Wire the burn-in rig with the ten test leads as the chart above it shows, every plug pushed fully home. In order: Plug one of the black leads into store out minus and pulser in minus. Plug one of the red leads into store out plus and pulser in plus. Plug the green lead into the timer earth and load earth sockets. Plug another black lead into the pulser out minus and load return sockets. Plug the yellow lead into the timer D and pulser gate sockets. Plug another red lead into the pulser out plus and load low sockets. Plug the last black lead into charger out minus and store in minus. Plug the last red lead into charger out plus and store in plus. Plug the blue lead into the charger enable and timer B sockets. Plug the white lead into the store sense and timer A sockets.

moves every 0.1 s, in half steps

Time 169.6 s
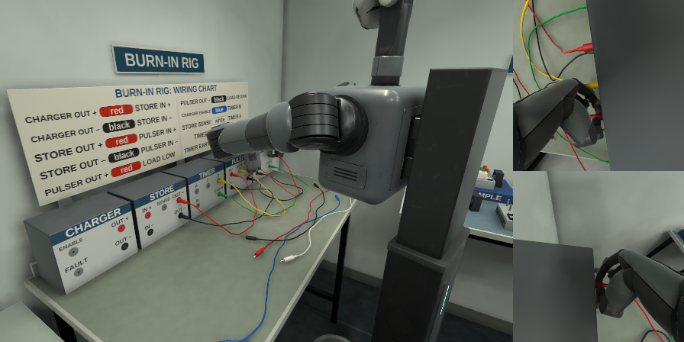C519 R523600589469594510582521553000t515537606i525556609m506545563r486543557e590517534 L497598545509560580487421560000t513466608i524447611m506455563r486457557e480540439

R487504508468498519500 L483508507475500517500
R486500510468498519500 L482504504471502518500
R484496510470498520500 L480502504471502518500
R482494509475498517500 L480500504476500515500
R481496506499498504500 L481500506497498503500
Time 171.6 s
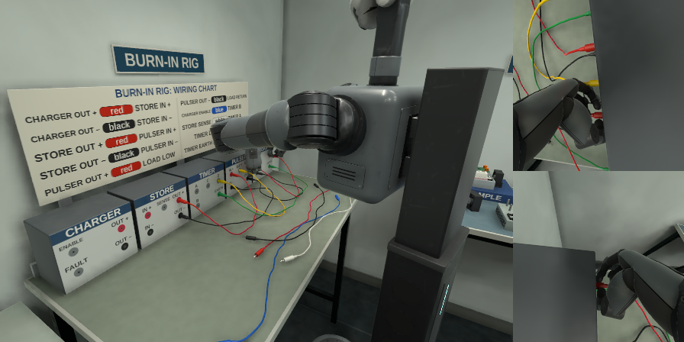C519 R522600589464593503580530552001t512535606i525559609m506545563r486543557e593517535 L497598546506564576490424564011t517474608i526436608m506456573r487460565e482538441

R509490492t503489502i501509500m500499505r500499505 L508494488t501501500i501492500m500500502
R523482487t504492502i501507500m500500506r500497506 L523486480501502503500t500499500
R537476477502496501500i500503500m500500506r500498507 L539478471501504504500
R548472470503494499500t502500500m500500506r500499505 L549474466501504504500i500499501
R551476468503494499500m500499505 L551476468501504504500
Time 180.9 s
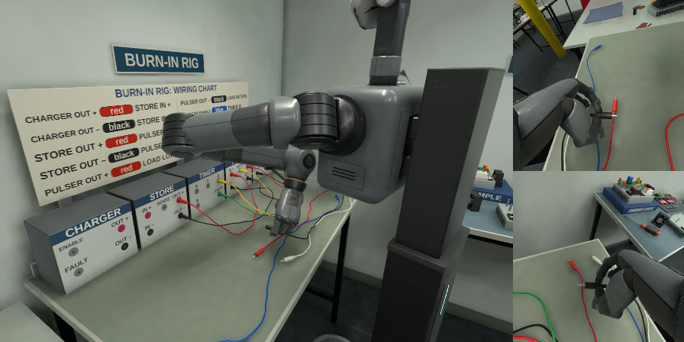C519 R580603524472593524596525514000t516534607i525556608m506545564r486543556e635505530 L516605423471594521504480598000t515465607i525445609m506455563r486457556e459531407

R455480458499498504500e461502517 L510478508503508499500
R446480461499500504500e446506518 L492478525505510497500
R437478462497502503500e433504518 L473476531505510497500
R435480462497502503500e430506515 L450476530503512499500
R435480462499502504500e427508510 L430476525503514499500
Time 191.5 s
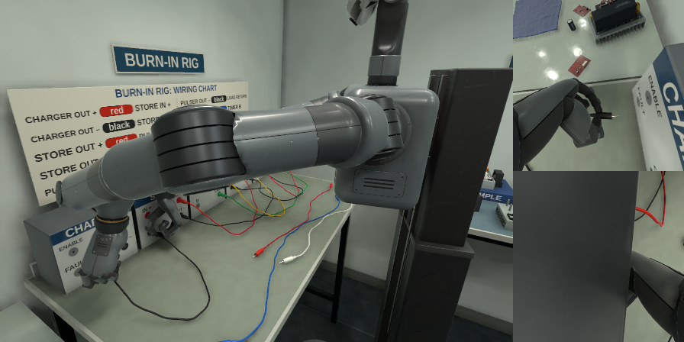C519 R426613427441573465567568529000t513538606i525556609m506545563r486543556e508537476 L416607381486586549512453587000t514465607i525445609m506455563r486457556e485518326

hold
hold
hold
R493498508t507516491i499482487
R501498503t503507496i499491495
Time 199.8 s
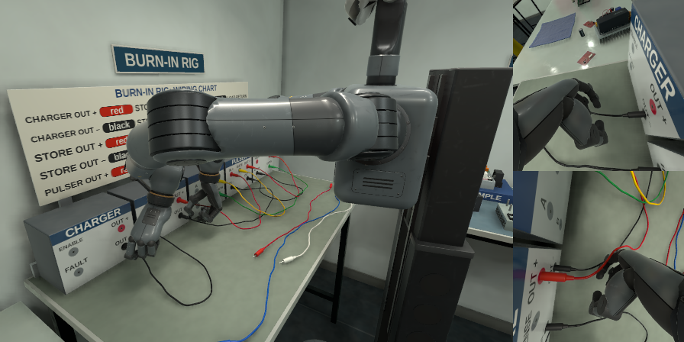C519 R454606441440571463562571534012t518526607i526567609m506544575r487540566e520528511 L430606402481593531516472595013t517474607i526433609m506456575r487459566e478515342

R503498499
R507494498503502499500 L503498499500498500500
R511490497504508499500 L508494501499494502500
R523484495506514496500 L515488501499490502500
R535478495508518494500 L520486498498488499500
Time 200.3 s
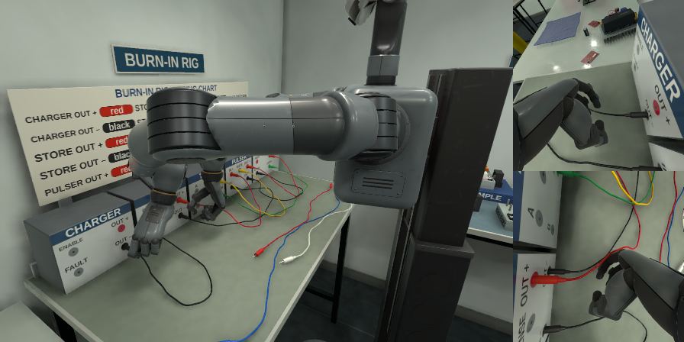C519 R458603440439573470566568531012t518526607i526567609m506544575r487540566e519526510 L432604402478593529511473596013t517474607i526433609m506456575r487459566e478514342

R545470492511524491500 L527482496498484499500
R552466490514528490500 L533478496497480501500
R558466496512528489500 L535476497497478501500
R563470506511528487500 L536476499497476501500
R566478524511526487500e506476513 L536476499497476501500
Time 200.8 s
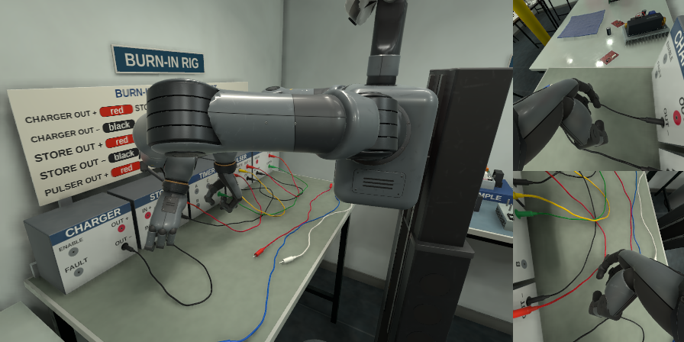C519 R473595441442581494579558520012t518526607i526567609m506544575r487540566e518520509 L441598400472593522492475596013t517474607i526433609m506456575r487459566e478511341

R569486540510524489500 L538478500496476499500
R573492554508520490500 L539482504496476499500
R577500566505518491500 L543486510497476501500
R577504574505518491500 L546490515497478501500
R575504578505516491500 L548494520496478499500
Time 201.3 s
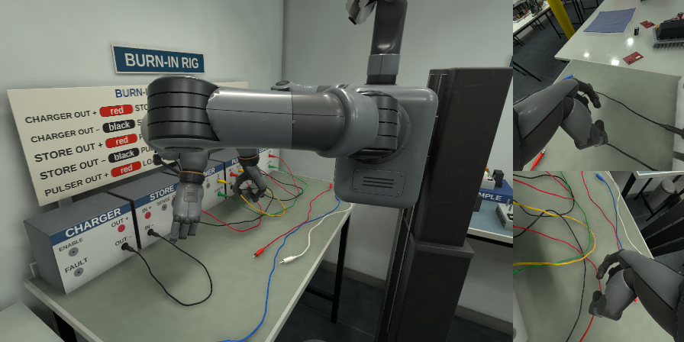C519 R494594458449586509586550507012t518526607i526567609m506544575r487540566e528515521 L452594402467594513471477593013t517474607i526433609m506456575r487459566e478510343

R577506578505516491500 L551500523496476499500
R578506576505516491500 L554506528498476499500
R576506576505516491500 L554506528498476499500
R575504578505516491500 L554506528498476499500
R577504578504516489500 L556506529496478499500
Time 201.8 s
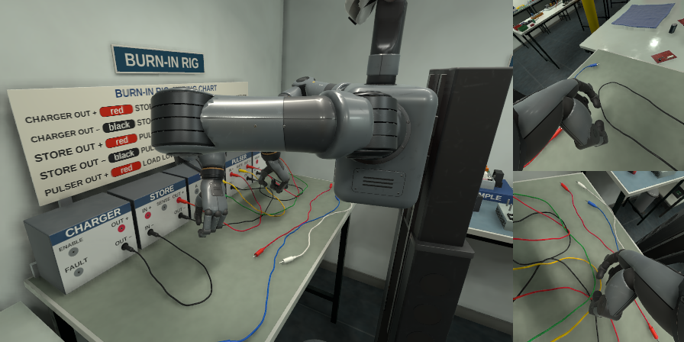C519 R514595478457588519590544497012t518526607i526567609m506544575r487540566e550512535 L465595408465594503452479585013t517474607i526433609m506456575r487459566e476514352

R576504576504516489500 L556506529496478499500
R576504576503516491500 L553506530498476499500
R578504576503516491500 L554506528498476499500e495514534
R576506576503516491500 L554506526499476497500e497512535
R573506577503516491500 L553508526499476497500e499520529
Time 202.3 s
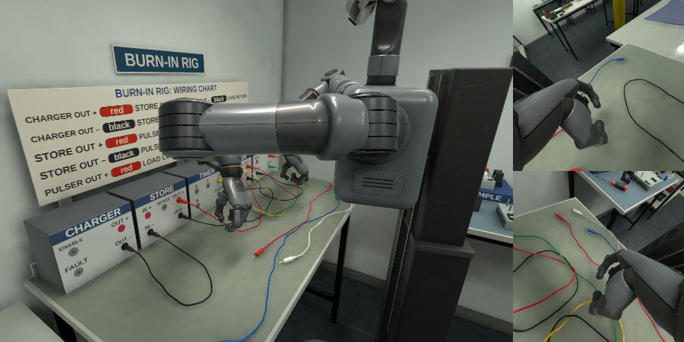C519 R538597501470591528592535483012t518526607i526567609m506544575r487540566e580505540 L482597417466594492432482571013t517474607i526433609m506456575r487459566e474519361

R576508576504518489500 L551512525496478499500e499524527
R579512573504520489500 L549518523496478499500e501524530
R582518569502520488500 L548520520499476497500
R582522565502520488500 L547522518499476497500
R582526563503522486500 L546524515499476497500
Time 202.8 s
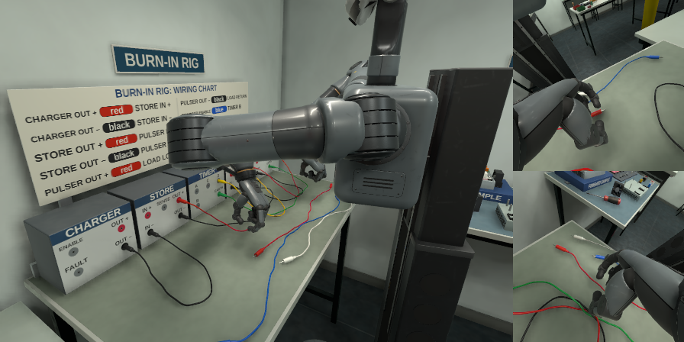C519 R561601521486593534591526467012t518526607i526567609m506544575r487540566e603497534 L496602422470594482418484555013t517474607i526433609m506456575r487459566e475526368

R582528563501524485500e540490480 L544526514499476497500
R580528562500522487500 L544526514499478497500
R574526556500520487500 L542524514499480497500
R565522547499518489500 L534520511499482497500
R550518540499516491500 L528516509499486497500
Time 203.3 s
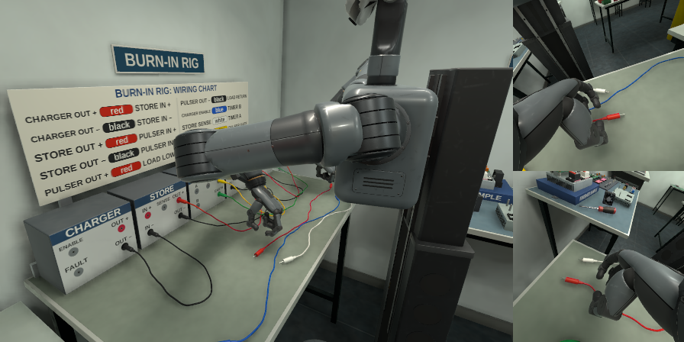C519 R582608536503594534585515449012t518526607i526567609m506544575r487540566e611495529 L507608425476594475408487538013t517474607i526433609m506456575r487459566e476533372

R537512527500510494500 L520510504500490500500
R523508518501506496500 L511508504500494500500
L506504502500496500500
R502500501
hold
hold
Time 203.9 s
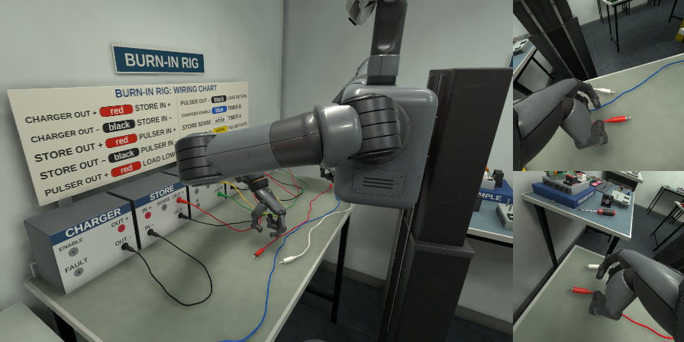C519 R586610539507594534583513446012t518526607i526567609m506544575r487540566e611494529 L509610426477594474407487534013t517474607i526433609m506456575r487459566e477535373

R502510507 L494510492500502500500
R506522515 L490520484
R508534520500498500500 L488532479500504500500
R506542519 L487542477
R504540514500498500500 L490542484500502500500
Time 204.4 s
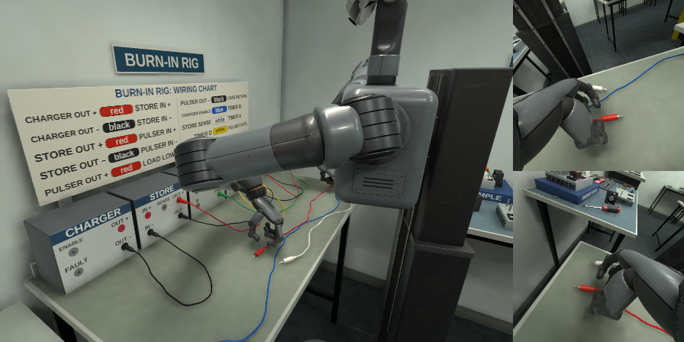C519 R588617543507594534583513447012t518526607i526567609m506544575r487540566e606497533 L507616422477594474408487536013t517474607i526433609m506456575r487459566e477537370

R502534507 L494534492500502500500
R501524503 L499524496
R502514501 L501514498
L502506501
hold
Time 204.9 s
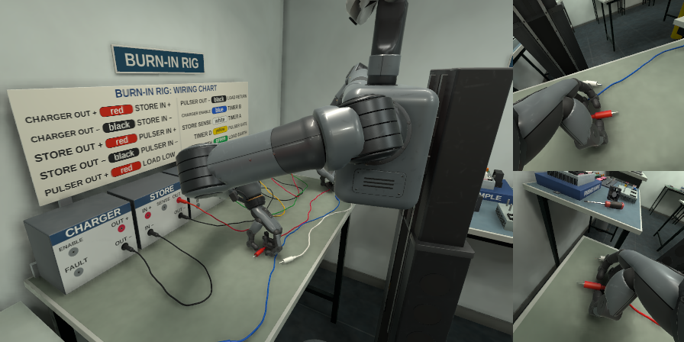C519 R589622544507594534584513447011t518526607i526565607m506544575r487540566e603500535 L506622420477594474408487537012t517474607i526435608m506456575r487459566e478540370

Ri500503502
Ri500503503 Li500498502
Rt500502500i500500502 Lt500498500i500501502
R496504501t500505500i500497502 L496504505t500495500i499503501
R495502503 Li499504501
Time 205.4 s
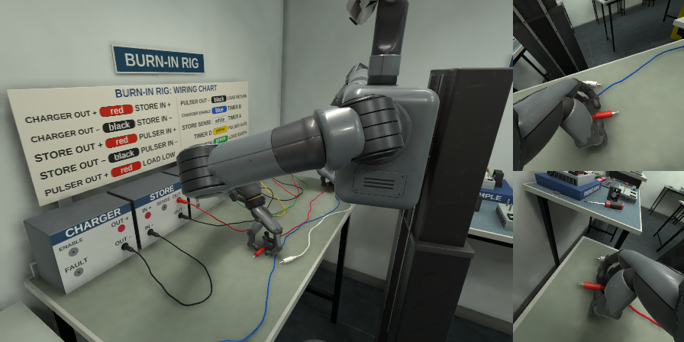C519 R589622544508594534584512447008t518529607i525563608m506544575r487540566e603500535 L507622420477594474408487537008t517471607i526436608m506456575r487459566e478540370

Ri500497501 L496504505
Rt500502500i500496501 Lt500498500i499504501
Ri500496501 Li499504501
Rt500502500i500496501 Lt500498500i499504500
Rt500497500i500496500 L495504503t500498500i499504500
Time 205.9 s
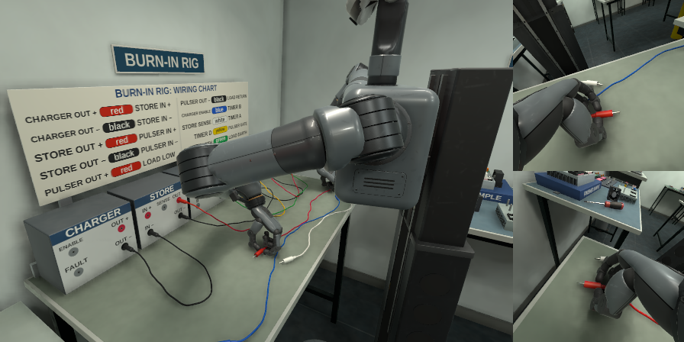C519 R589622544507594534584513447003t518532607i525559609m506544575r487540566e603500535 L506622421477594474408487537003t517468607i525441608m506456575r487459566e478540371

Ri500495500 Lt500497500i500504500
L497502503t500501500i500500501
Ri500496501 Lt501495498i500504498m500500499r500500499
Rt500501500i500501501 Lt502488494i499510494m500500497r500500497
Rt501508497i500496497m500500498r500500499 Lt503484492i499514491
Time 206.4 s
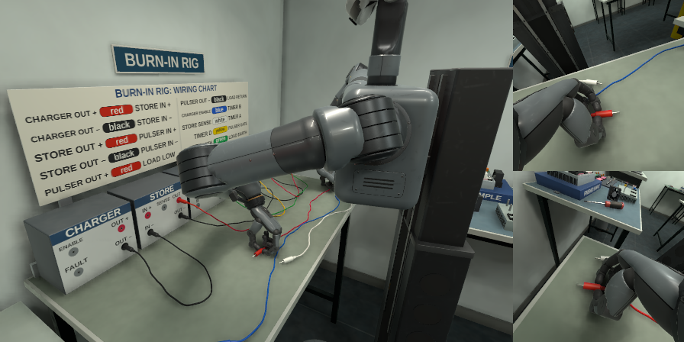C519 R588622544507594534584513447004t518529608i525555608m506544575r487540566e603500535 L506622421476594474408487537000t517465607i525444608m506456573r487459564e478540371

R497502503t501514494i499490493m500500497r500500497 Lt502487494i499511494m500500497r500500497
R497496501t502517493i499486491m500500497 L499498502i499512494m500500497r500500497
R498490499t502510496i499490494m500500497r500500497 L497494501t503487494i499513493m500500497
R500482500t502507498i499493497m500500497r500500497 L500488500m500500497r500500497
R501476498t502505498m500500497r500500497 L501482498t503492496i499508495m500500497
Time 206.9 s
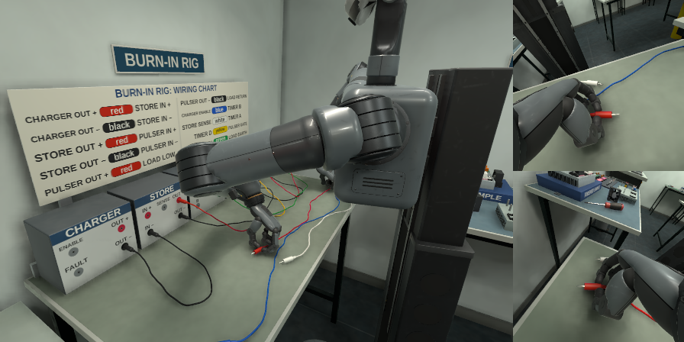C519 R588619544507594534584513447000t516533607i525554608m506544570r487540562e604499534 L506620421476594474408487537000t516465607i525444608m506456568r487459560e478539370

R503470492499496502500m500500497r500500497 L503476499t503494498i500506497m500500497r500499497
R504468489499492502500t503506498m500500497r500500497 L503474497500502500500m500500497
R505464485501488504500 L504472495500504500500m500500497r500499498
R505464478502486507500m500500497r500501498e545476466 L506472494502506501500m500499498r500499498
R508466471502482507500e549478461 L512474489501508503500
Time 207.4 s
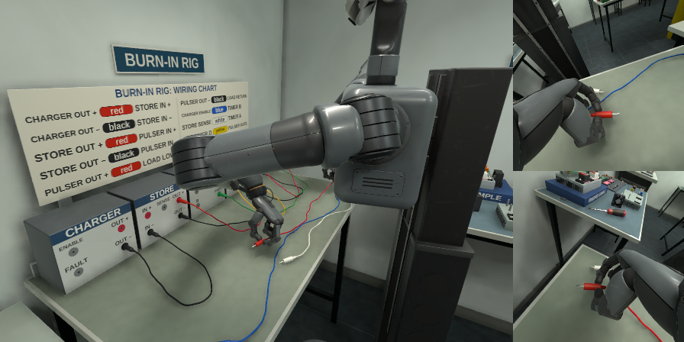C519 R589610540499594535588517456001t517532607i525554608m506544565r487541558e613493527 L507613420475594476409486540000t516465607i525444609m506456564r486458557e476535369

R507470466501478509500e541476459 L516476484501512503500
R497472463501476509500m500501498r500501499e533476463 L516478482503514503500
R487474464499476508500 L519480481503516503500
R469476479499478508500r500501499 L520482477503518503500
R453478495500480506500 L520484477503520503500
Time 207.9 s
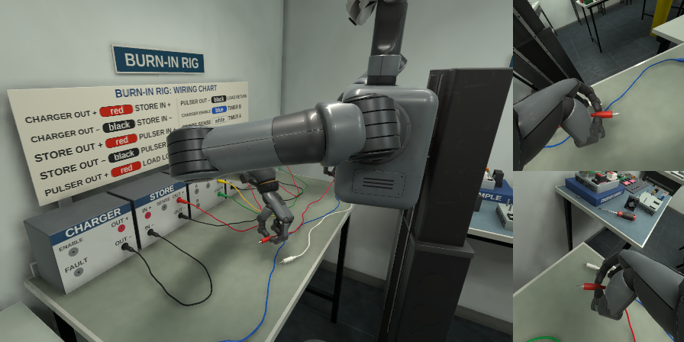C519 R584602532484593533594525476001t517532607i525554608m506545563r487542557e622487518 L512607415469594484417482553000t516465607i525444609m506455564r486457556e475530366

R433478499498482506500r500501500 L518484478503520503500
R418478494498482506500 L511482480503520503500
R406478484499482504500 L500480481504518501500
R402478472501484504500 L491478482504518501500
R404478460501484504500 L480476485501518503500
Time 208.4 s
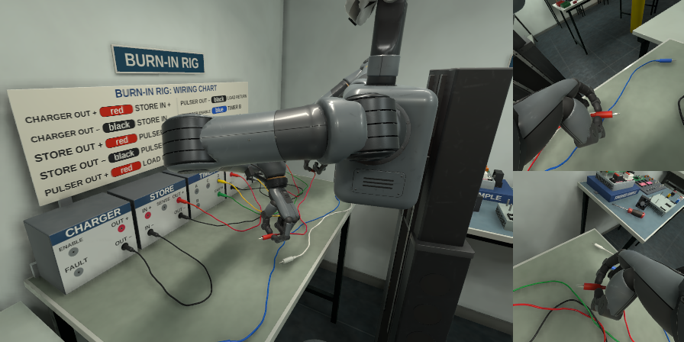C519 R559596528474592529595529492001t517532607i525554608m506545563r486543557e614492527 L512602410465593493429478567000t516465607i525444609m506455564r486457556e475525363

R407478450499484504500 L471474486501518503500
R414478442499484504500t502508497i499492495 L460472487502518501500
R420478436500484506500t502507498i499493496 L453472489502520501500
R430478432498484506500 L451472490503518503500
R440480432499484504500 L451470488503518503500
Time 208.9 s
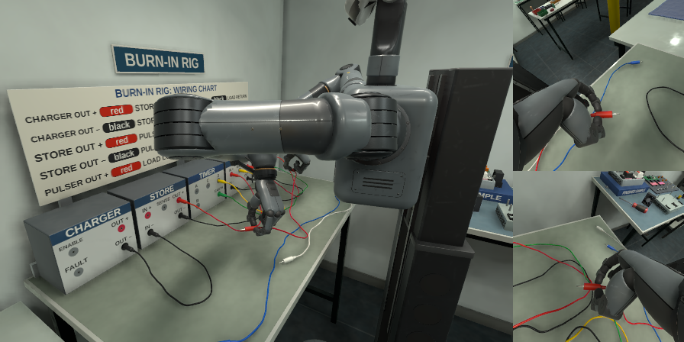C519 R537590511467591523594533506001t517532607i525554608m506545563r486543557e593500538 L500594407463593502442475577000t516465607i525444609m506455564r486457556e475517355

R451484431499486504500e419518515 L451470490502518501500
R458486431498486506500e422514508 L451472490502518501500
R463490433498486506500e423514502 L451472490501518503500
R470494433497488503500 L451472490503520503500
R473498436497490503500 L449474487504518501500
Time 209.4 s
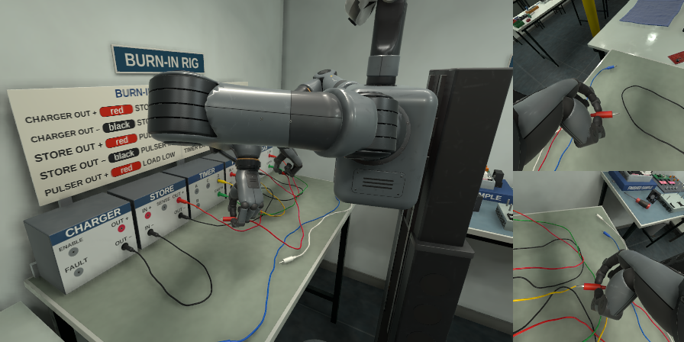C519 R527587494461591518592536517001t517532607i525554608m506545563r486543557e571505540 L488587405463592510456473585000t516465607i525444609m506455564r486457556e477509346

R468500437498490506500 L448478485504518501500
R457502439496490505500 L449484483503516503500
R444502441496492505500 L450488479504516501500
R439502442496492505500 L448492479504516501500
R440502440496490505500e425510467 L447496476506514502500t503494497i499507495
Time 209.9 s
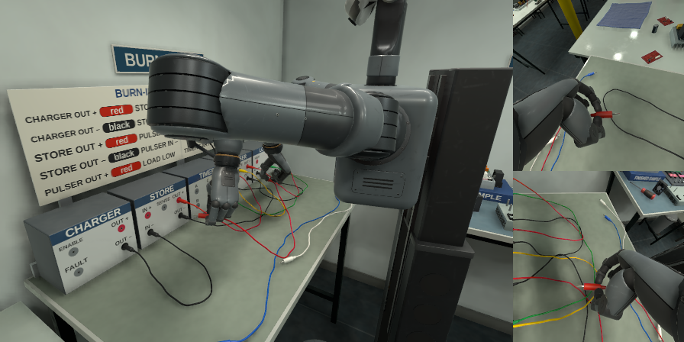C519 R512588475456589511588541524001t517532607i525554608m506545563r486543557e548511535 L472583400465592521471469591000t516465607i525444609m506455564r486457556e482505335

R440502440496490505500 L448500472506514502500
R442500441496490505500 L449500470504514499500
R442500441496490505500t503508497i500492495 L446500472504514499500
R439502442496492505500t503507497i500493495 L447502474506516502500
R439502444496492505500t503508497i500492495 L447502474506516502500
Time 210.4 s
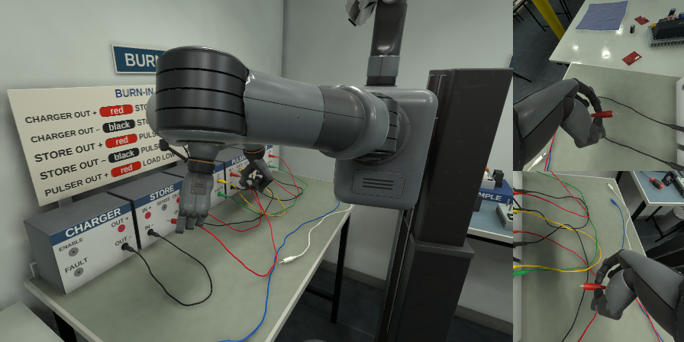C519 R495589459452587505584545530001t517532607i525554608m506545563r486543557e530514523 L457583393469590530485464592000t517466607i525444608m506455564r486457556e488504325

R441502443496490505500t502510496i499491494 L446502472506514500500
R442502441496490505500t503511495i499489492 L449502470506514500500e520490477
R442502441496490505500t503513494i499488491 L448500472504514499500e517490480
R439500442494490504500t504514493i499486490 L446500474504514499500
R441500443494492504500t504516493i499485490 L448502472504514499500
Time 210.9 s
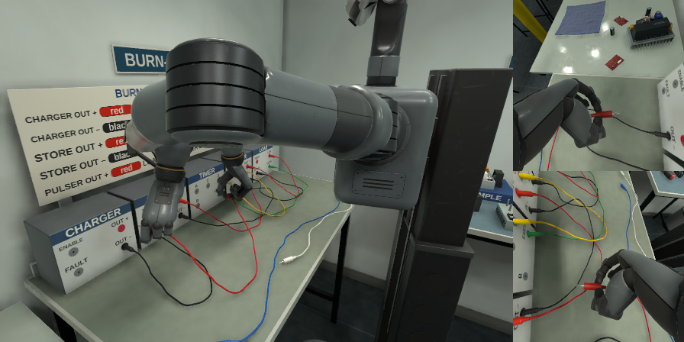C519 R478589442448586497580549536000t517533607i525553608m506545563r486543557e517517509 L443584386475589539496459591000t517466607i525444608m506455564r486457556e492503319

R439502442496492505500i499485489 L448502472506514500500
R441502443496490505500 L449504475506514500500
R441502443496490505500 L451506477504512499500
R440502444494490504500 L449510481504512499500
R439506448494490504500 L452514486504510499500
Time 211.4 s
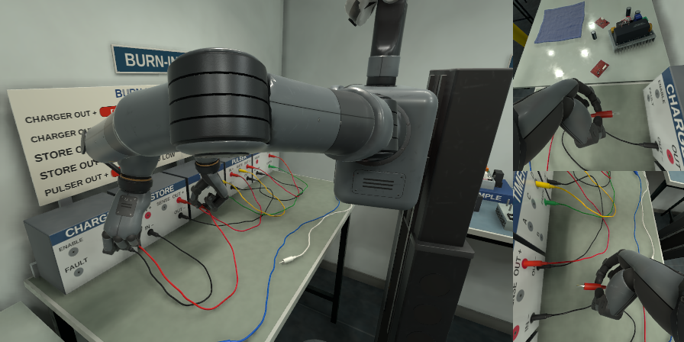C519 R462590428446584490575552540000t516533607i525553608m506545563r486543557e509520492 L430585381481587545506455589000t517466607i525444608m506455564r486457556e493505317

R439510455496492507500 L455516489503508499500t502492497
R440514463496492507500 L460516493503508499500t502493497i499506496
R444516473494490504500 L467518498502506501500
R451518484495492503500 L472516501502504501500
R456520492497494503500 L477512505
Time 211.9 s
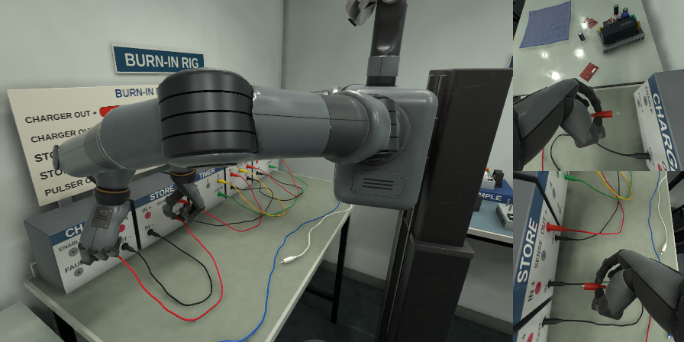C519 R446594418445582483570556544000t516533607i525553608m506545563r486543557e506523479 L420590379486586548512453587000t517466607i525444608m506455564r486457556e490509321

R463520498497496503500 L484510505
R472518503497496503500 L488510504
R481512506t505513494i499486490 L491506503
R487508506t504509496i499490493r500500499 L494504504
R492506504t504506498i500493495 L497502503
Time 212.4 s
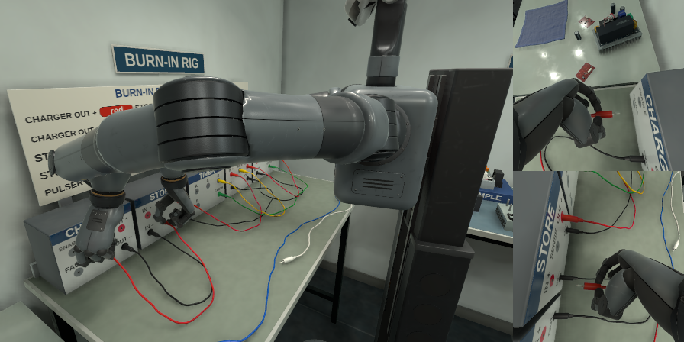C519 R438598419444580480568558545000t517532607i525553608m506545563r486543556e506526475 L416593381486586549512453587000t517466607i525444608m506455564r486457556e488511323

R497504503 L497502501500502500500
hold
hold
hold
hold
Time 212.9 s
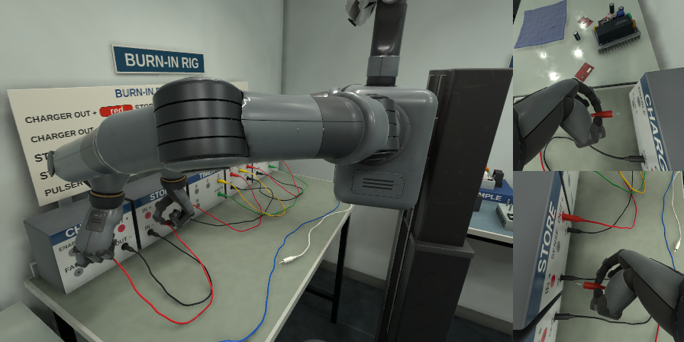C519 R438599419444580480568559545001t518532607i525554608m506545563r486543556e506526475 L416593381486586549512453587000t517466607i525444608m506455564r486457556e487511324

hold
R492502506502500501500
R483506513502498501500
R474510521501498503500
R471510524501498503500
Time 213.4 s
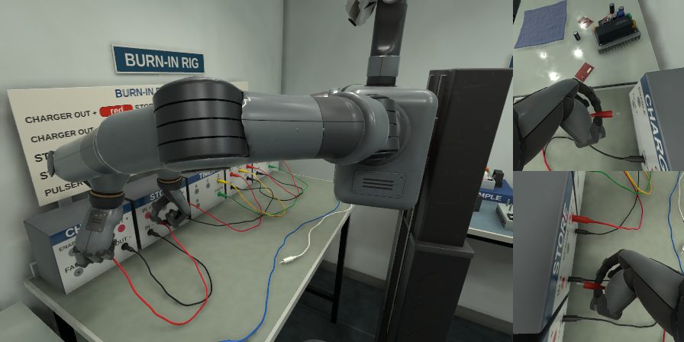C519 R434600422443580480567559546001t518532607i525554608m506545563r486543556e506527474 L416593381486586549512453587000t517466607i525444608m506455564r486457556e488511324

R475504519502498501500
R479500512
R487498506
R492498504
hold
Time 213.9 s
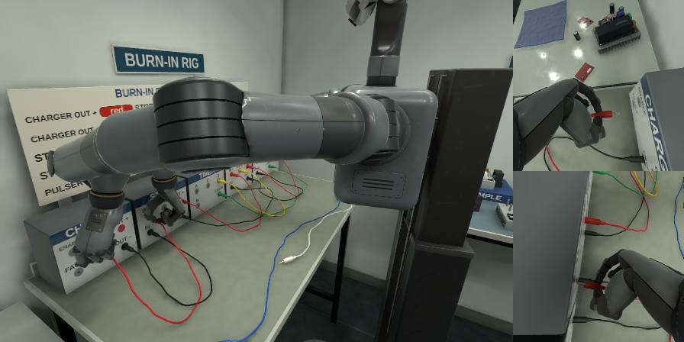C519 R430601425443580480566558547001t518532607i525554608m506545563r486543556e506528472 L416593381486586549512453587000t517466607i525444608m506455564r486457556e488511324

R497500503i499492495r500500501
Rt501509497i499490494 L499500502
Rt502511496i499489493
Rt502513495i499487491
Rt503514494i499486490
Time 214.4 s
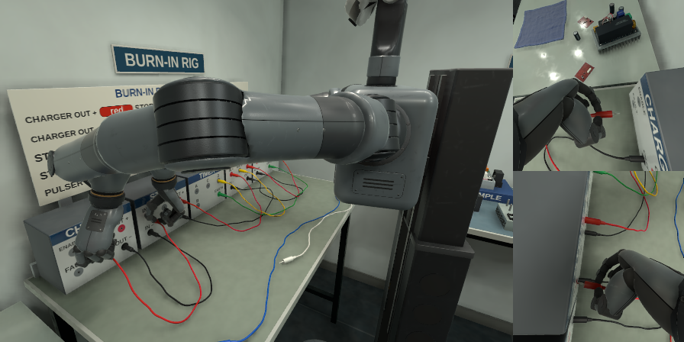C519 R430601425443580480566558547000t517533607i525554608m506545563r486543557e506528471 L416593381486586549512453587000t517466607i525444608m506455564r486457556e487511324

Rt503515493i499484488
hold
R499498502
R507498498t504513495i499486490
R513498494t504508497i499490493r500500499
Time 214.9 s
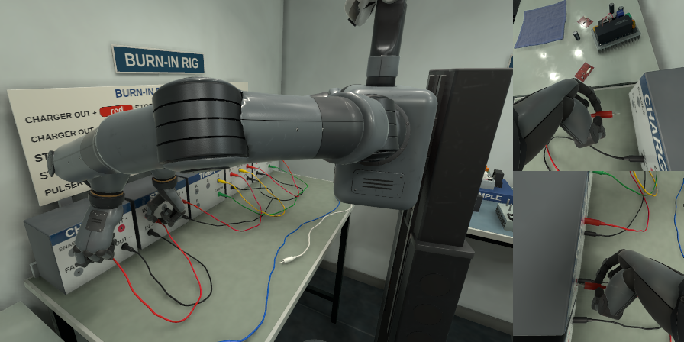C519 R430601425443580480566559547000t516533607i525554608m506545563r486543557e506528472 L416593381486586549513453587000t517466607i525444608m506455564r486457556e487511324

R508496496t503505499i499492495
R497494501502498501500t503505498
R492496504
R492498506
hold
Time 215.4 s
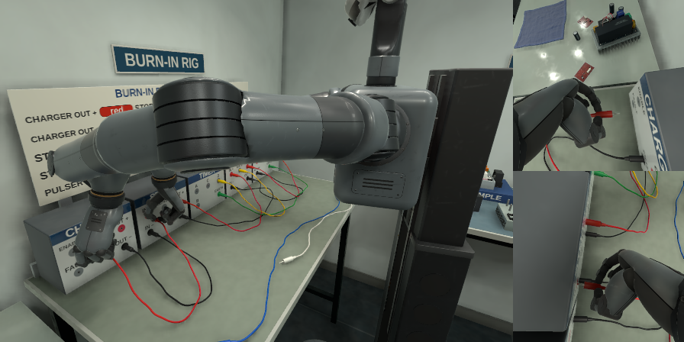C519 R429600425443580481566558548001t518532607i525554608m506545563r486543556e506527472 L416593381486586549512453587000t517466607i525444608m506455564r486457556e487511324

hold
hold
R500500500
hold
hold
R500496506494498492500t502509496i499490493r500500501
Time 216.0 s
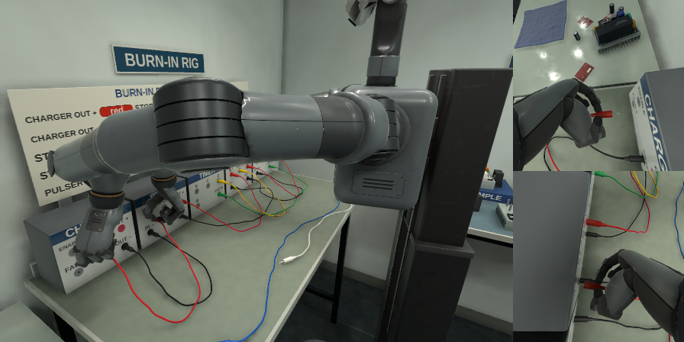C519 R429600425443580481566558548001t518532607i525554608m506545563r486543556e506527472 L416593381486586549512453587000t517466607i525444608m506455564r486457556e487511324

R498494512490496486500t502510496
R494496513490500491500
R489498509492504497500
R489498509487506502500
R488498511479508508500t504512495i499488491
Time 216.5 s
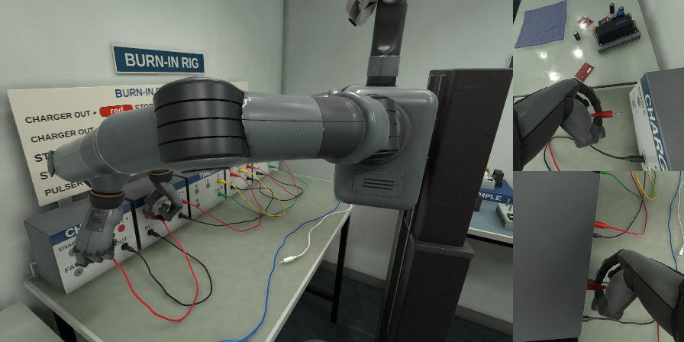C519 R428599427448581473570558542000t516532607i525554608m506545563r486543557e506529473 L416593380486586549512453587000t517466607i525444608m506455564r486457556e487511324

R487500513472506514500t505514494i499486489
R485500512469504517500t505516493i499484488
R488500511469502517500t506518492i499482486
R490498511474502515500t507520490i499480484 L499500504
R488498511497502503500t507520489i499479483
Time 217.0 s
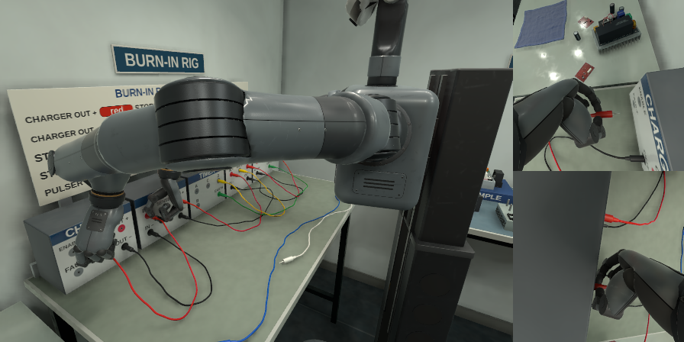C519 R427599427437564456562575522000t515534607i525554608m506545563r486543557e510534489 L416593381486586549512453587000t517466607i525444608m506455564r486457556e487511324

R488500511518502489500
R488500511529500482500 L498502499
R489498513531500483500
R489494513531502483500
R487492513526502485500 L499502504500500500500
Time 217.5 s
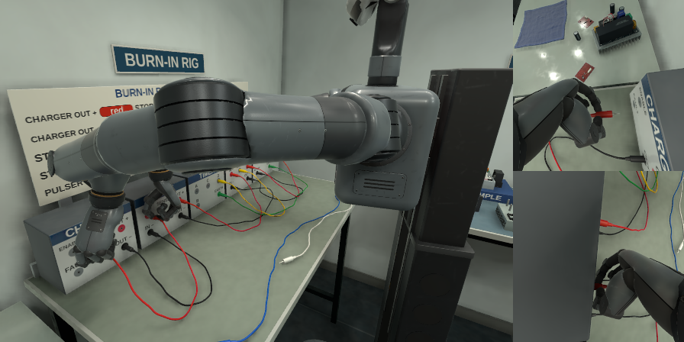C519 R427599427448581472572559537000t515535607i525554608m506545563r486543557e506529472 L416593380486586549512453587000t517466607i525444608m506455564r486457556e487511324

R485494512504500499500
R485498514483500513500 L497500503
R485500518473502518500t506520489i498480485
R484500518473502518500 L497500503
R484498516484500511500
